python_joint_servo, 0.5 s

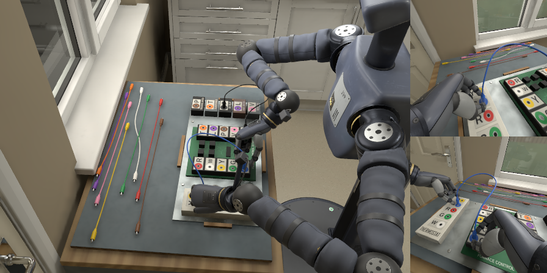R joints 71 18 -93 133 22 -87 124, 375 97 71, 4 53 -85, 100 -1 5, 10, tips 15 29 124, 15 65 126, 6 44 67, -10 41 59, -22 40 54. L joints 67 79 -80 122 68 -34 60, 489 233 72, 2 -53 -85, -100 1 -3, 8, tips 16 -31 124, 16 -65 126, 7 -43 69, -10 -42 59, -22 -40 54. Torso joints 632. Base. Camera 445 889 977, 5 -70 -71, -100 -8 1
right.servo_j([1.246, 0.312, -1.626, 2.320, 0.384, -1.518, 2.168])
right.gripper.move(0.010)
right.move_thumb(0.015, 0.029, 0.124)
right.move_index(0.015, 0.065, 0.126)
right.move_middle(0.006, 0.044, 0.067)
right.move_ring(-0.010, 0.041, 0.059)
right.move_little(-0.022, 0.040, 0.054)
left.servo_j([1.173, 1.387, -1.395, 2.138, 1.192, -0.591, 1.055])
left.gripper.move(0.008)
left.move_thumb(0.016, -0.031, 0.124)
left.move_index(0.016, -0.065, 0.126)
left.move_middle(0.007, -0.043, 0.069)
left.move_ring(-0.010, -0.042, 0.059)
left.move_little(-0.022, -0.040, 0.054)
torso.move(0.632)
base.move(0.000, 0.000, 0.000)

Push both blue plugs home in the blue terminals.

right.servo_j([1.320, 0.405, -1.614, 2.381, 0.490, -1.470, 2.048])
right.move_thumb(0.015, 0.030, 0.124)
right.move_index(0.015, 0.064, 0.125)
right.move_middle(0.006, 0.043, 0.072)
right.move_ring(-0.010, 0.040, 0.065)
right.move_little(-0.021, 0.039, 0.058)
left.servo_j([1.211, 1.427, -1.377, 2.089, 1.399, -0.634, 0.737])
left.gripper.move(0.009)
left.move_thumb(0.015, -0.030, 0.124)
left.move_middle(0.006, -0.043, 0.074)
left.move_ring(-0.010, -0.041, 0.064)
left.move_little(-0.022, -0.040, 0.058)
torso.move(0.631)
base.move(0.000, 0.000, -0.001)
